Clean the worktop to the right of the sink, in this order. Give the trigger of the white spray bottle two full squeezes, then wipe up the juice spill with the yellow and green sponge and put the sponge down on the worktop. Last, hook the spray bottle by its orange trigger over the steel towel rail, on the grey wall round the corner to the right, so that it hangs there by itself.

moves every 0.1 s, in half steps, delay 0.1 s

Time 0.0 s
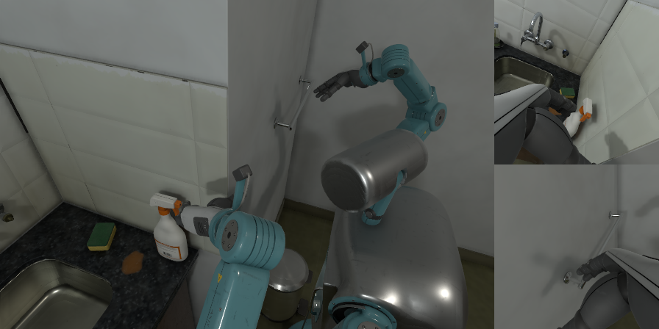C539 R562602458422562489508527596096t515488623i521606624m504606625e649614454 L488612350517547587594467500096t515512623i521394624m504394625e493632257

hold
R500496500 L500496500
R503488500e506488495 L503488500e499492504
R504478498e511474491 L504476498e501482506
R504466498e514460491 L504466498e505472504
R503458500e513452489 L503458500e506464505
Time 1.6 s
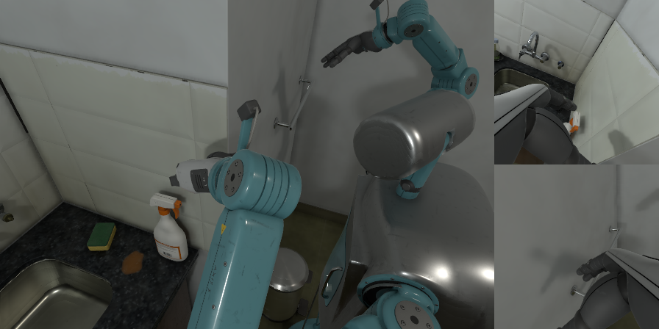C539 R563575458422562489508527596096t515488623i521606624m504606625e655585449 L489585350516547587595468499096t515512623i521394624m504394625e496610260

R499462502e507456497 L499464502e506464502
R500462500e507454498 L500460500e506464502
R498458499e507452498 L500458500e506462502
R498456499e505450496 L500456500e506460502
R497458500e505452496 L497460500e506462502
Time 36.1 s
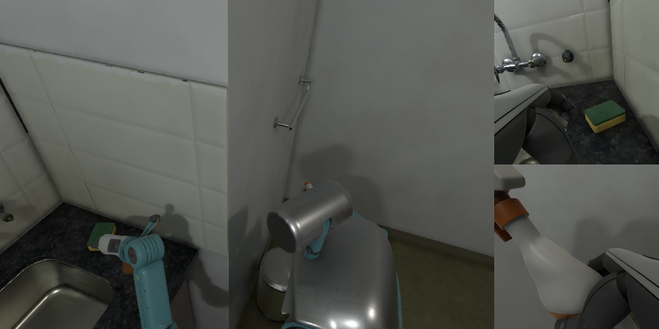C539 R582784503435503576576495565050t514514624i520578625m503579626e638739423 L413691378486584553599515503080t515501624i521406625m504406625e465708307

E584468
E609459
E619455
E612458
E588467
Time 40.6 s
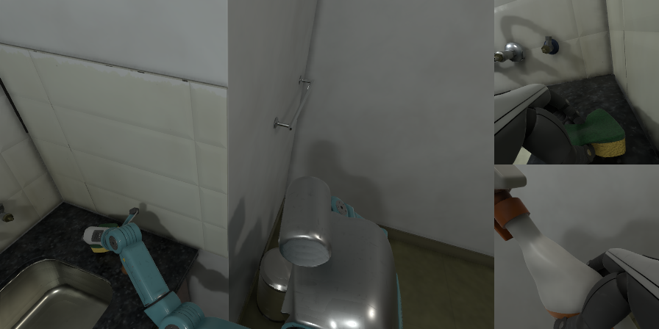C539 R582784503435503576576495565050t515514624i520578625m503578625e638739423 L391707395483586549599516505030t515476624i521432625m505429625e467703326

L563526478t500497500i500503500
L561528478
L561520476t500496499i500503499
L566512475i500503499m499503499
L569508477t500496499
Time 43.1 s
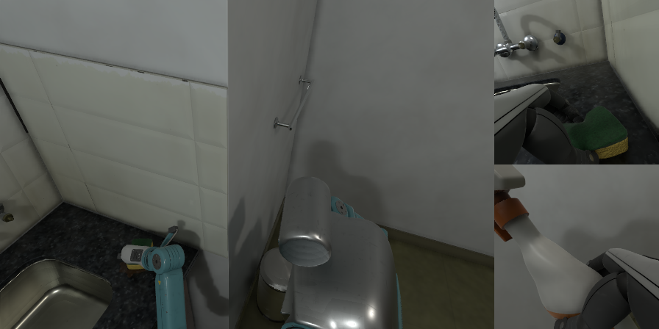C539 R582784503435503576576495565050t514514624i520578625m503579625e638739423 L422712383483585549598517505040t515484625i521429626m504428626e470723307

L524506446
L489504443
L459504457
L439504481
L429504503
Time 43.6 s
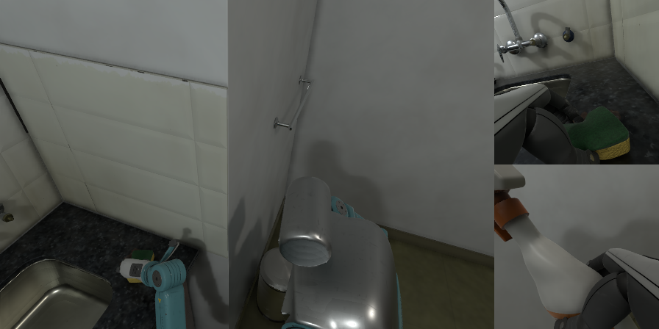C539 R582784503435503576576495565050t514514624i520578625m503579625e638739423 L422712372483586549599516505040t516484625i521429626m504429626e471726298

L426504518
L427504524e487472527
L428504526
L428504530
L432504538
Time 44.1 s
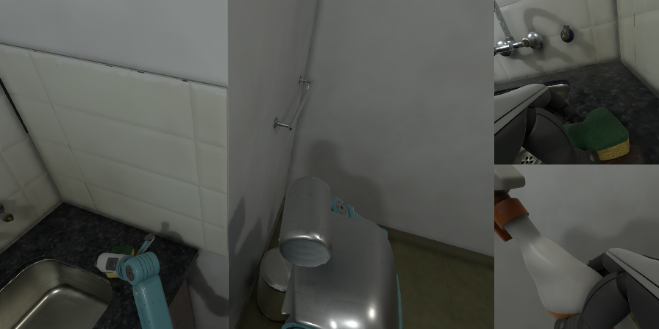C539 R582784503435503576576495565050t514514624i520578625m503579625e638739423 L404712377484586549599516505040t516484625i521429626m504429625e468720304

L437504545
L444504546
L451504542
L463504532
hold
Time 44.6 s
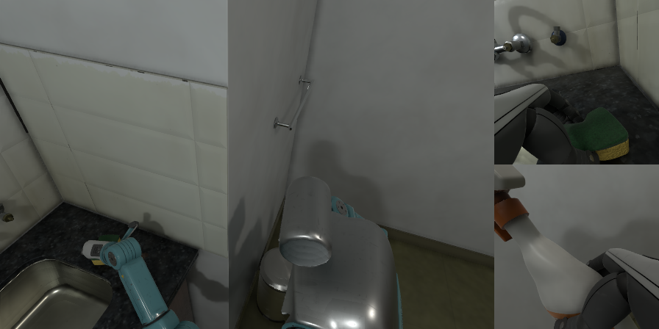C539 R582784503435503576576495565050t514514624i520578625m503579625e638739423 L390712388484586549599516505040t515484625i521429626m504429625e467710317

L493504505
hold
hold
Li500503500m500502500
R498494502 L498502500t500499500i500497500m500496500
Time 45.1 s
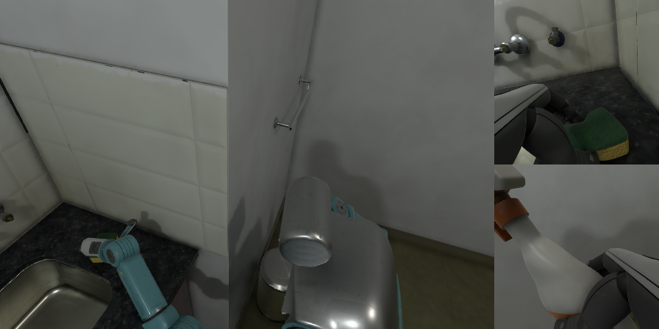C539 R582784503435503576576495565050t514514624i520578625m503579625e638739423 L389712389484586549599516505040t515484625i521429626m504429625e467708319

R490478512498500498500 L498500500t500509500i500486500m500485500
R483458528 L498500500t500514500i500479500m500480500
R476436543498498498500 L498500500t500513499i500482499m500482499
R472422554496498501500 L500498500t499511499m500490499
R471410559496494503500e514466542 L500498500t499509498i500497499
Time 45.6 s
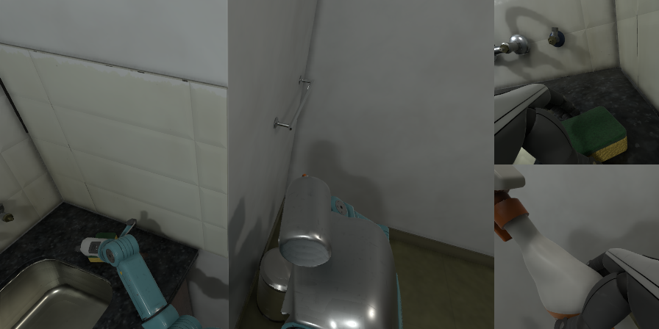C539 R578775510434505575575496566050t514514624i520578625m503579625e639737426 L389712389484586549599516505076t516498625i521407626m504407625e467708319

R476404558497492505500e517456548 Lt499504499m501500500
R484400554500488508500e521446545 L500496500t499500500i500501500m500501500
R489398551500484510500e523440536 L500492498t500497500
R497396547501480514500e523436526 L503478493
R504394542503476516500e523436516 L504468489t500498500
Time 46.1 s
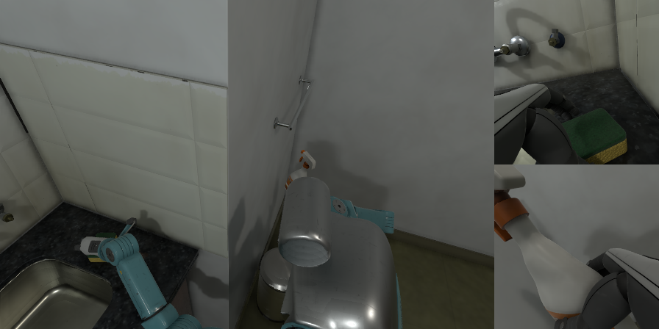C539 R573750525426501568568502574050t514514624i520578625m503579625e644725437 L389711389484586549599516505080t515501624i521406625m504406625e466708320

R512392539505474515500e523436504 L506452487
R517392535505474515500 L511448482
R519390533507472513500e512488475 L524444475
R522388530508472509500e505514471 L540444466
R522386528509474502500e499514486 L557450458
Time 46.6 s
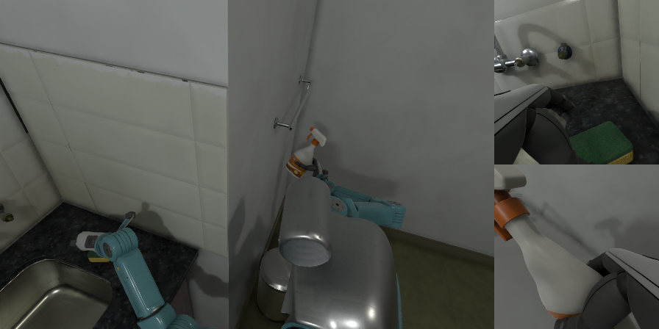C539 R576722534412488547546506588050t514514624i520578625m503579625e649713436 L393698384483586549599516505079t515500624i521406625m504406625e465703317

R521384524508474498500e494518501 L572454453e497506476
R519386525506476491500e489514518 L578460452e497508454
R517386525505480483500 L578462452
R512384522503482475500 L576464453
R508388519503484473500 L573464455
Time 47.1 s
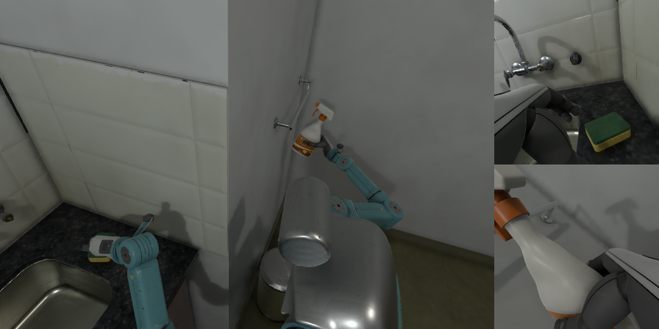C539 R580693540403494525525499597050t514514624i520578625m503579625e648716438 L411686372483585549598517505079t515500624i521406625m504406625e464705307

R505410515502490477500 L558470464
R502436510501494484500 L540480474e500486478
R501464506502496491500e495486517 L522490486e499486482
hold
hold
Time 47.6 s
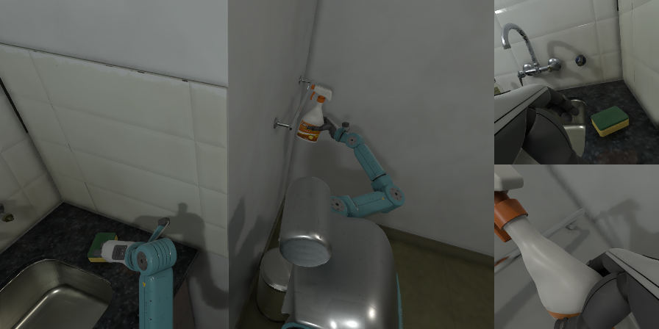C539 R581677542402509517517495598050t514514624i520578625m503579625e647704447 L422680365483586549599516505079t515500624i521406625m504406625e464703301

hold
hold
hold
L500500500 E498500
E485496
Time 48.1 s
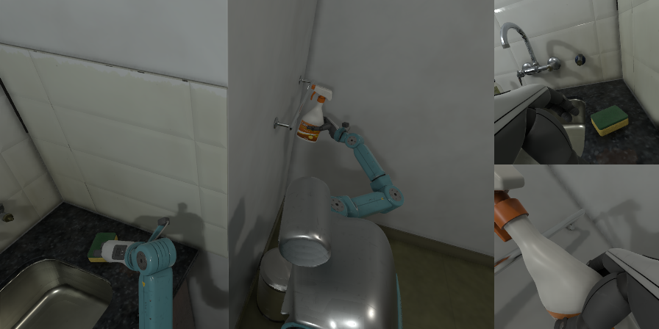C539 R581677543402509517517495598050t514514624i520578625m503579625e647705448 L422681365484586549599516505079t515500624i521406625m504406625e464703301

E461490
E429482
E399474
E373467
E356463
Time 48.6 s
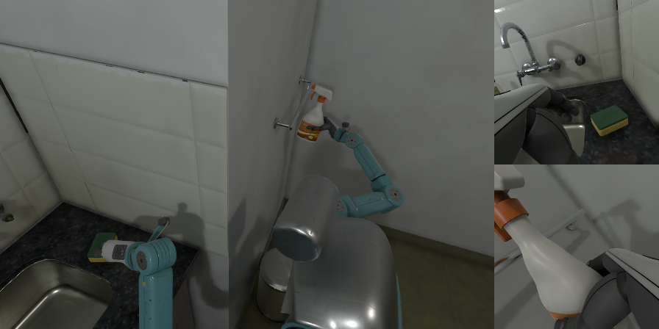C539 R581677543402509517517495598050t514514624i520578625m503579625e647705448 L422681365484586549599516505079t515500624i521406625m504406625e463703301

E348461
E351462
E363465
E385471
E414478
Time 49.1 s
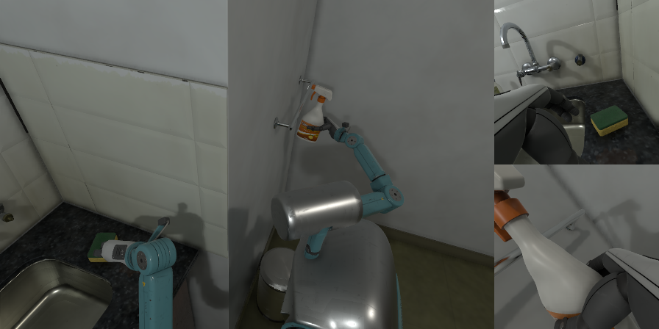C539 R581677543402509517517495598050t514514624i520578625m503579625e647705448 L422681365484586549599516505079t515500624i521406625m504406625e463703301

E448487
hold
hold
hold
hold
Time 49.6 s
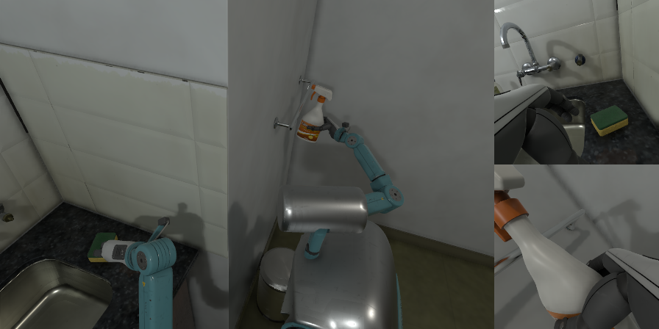C539 R581677543402509517517495598050t514514624i520578625m503579625e647705448 L422681365484586549599516505079t515500624i521406625m504406625e463703301

hold
hold
R482494504e494502512
R464492511502502500500e486504526
R454490515e483500530
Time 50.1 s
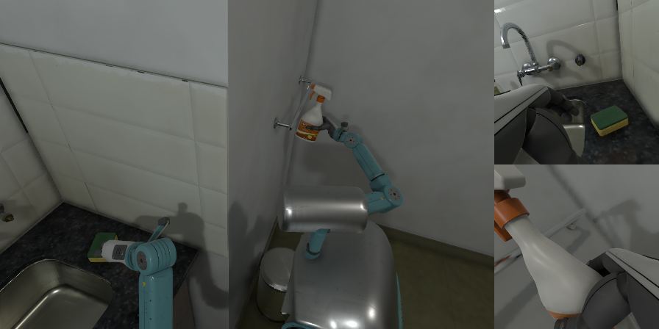C539 R579677543402509518517495598050t514514624i520578625m503579625e646705449 L422680365484586549599516505079t515500624i521406625m504406625e464703301

R456492513504502500500e484500528
R464498509
R476506508
R488514504
R494520502
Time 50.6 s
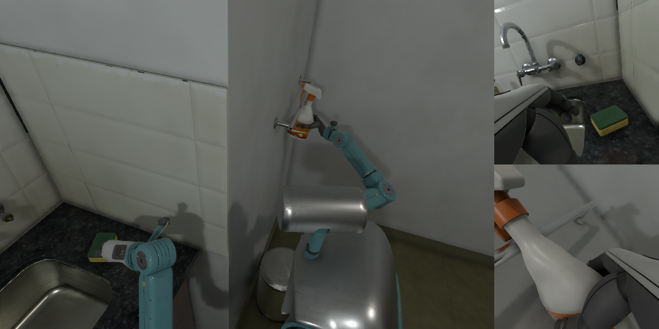C539 R569677547402508519518492598050t514514624i520578625m503579625e643705455 L422681365484586549599516505079t515500624i521406625m504406625e464703301

R498524500
R498524500
R498520500
R498518500
R498516500
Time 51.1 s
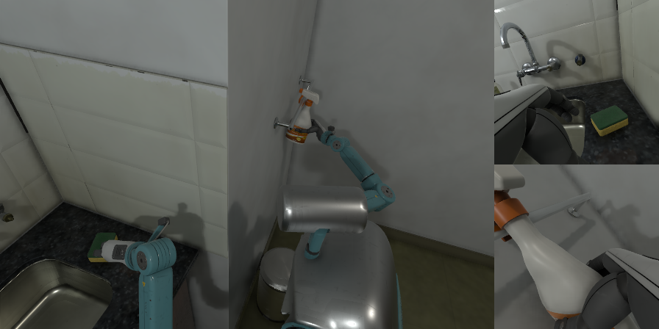C539 R568684547402508519519492598050t514514624i520578625m503579625e643709454 L422681365484586549599516505079t515500624i521406625m504406625e464703301

R498512498
R498508498
hold
hold
hold
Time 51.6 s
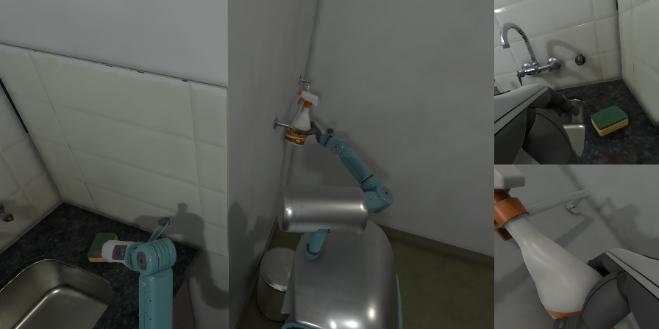C539 R568687547402508519518492598050t516514624i520578625m503578625e642710454 L422681365484586549599516505079t515500624i521406625m504406625e464703301

hold
R500498500t502529494m501488497
hold
R500496500500500500500
hold
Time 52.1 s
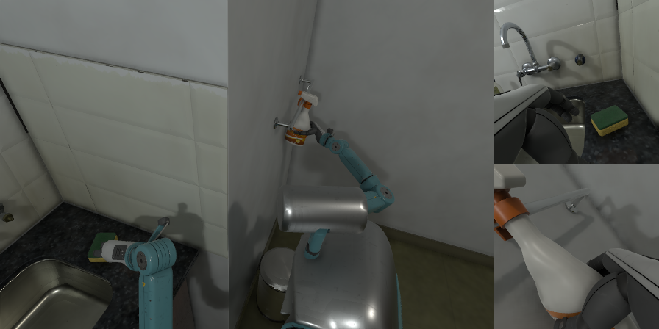C539 R568687547402508519518492598050t515514624i520578625m504579625e642710454 L422681365484586549599516505079t515500624i521406625m504406625e464703301

hold
hold
hold
R500498498
hold
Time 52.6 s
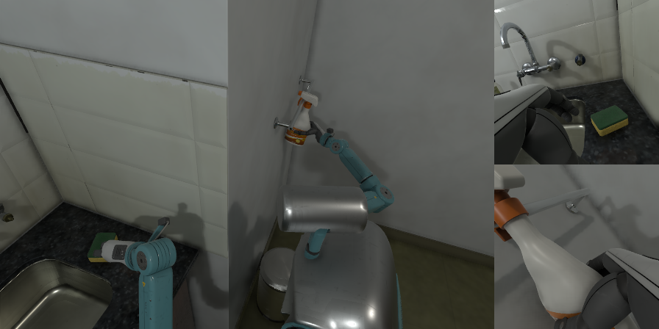C539 R568687547402508518518493598050t514514624i520578625m504579625e642710454 L422681365484586549599516505079t515500624i521406625m504406625e464703301

R500496500
hold
hold
hold
R500500498t504527495i500482497m501488497
